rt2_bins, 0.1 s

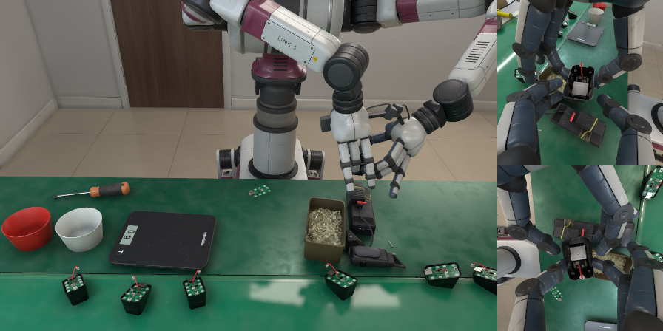R 543 134 174, -6 20 -98, 100 7 -5, 31, tips 0 -25 144, 23 77 145, 0 23 146, -23 86 142. L 534 170 162, 20 -77 -60, -97 -26 0, 53, tips 0 36 145, 23 -35 146, 0 -35 146, -23 -98 133. Camera 1249 -93 655, -82 0 -57, -1 100 1

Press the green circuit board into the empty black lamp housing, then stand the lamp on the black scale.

0 128 128 128 128 128 128 224 128 128 128 128 128 128 128 128 128 128 128 128 129 127 127 125 133 121 157 128 124 128 128 132 128 128 132 128 128 128 128
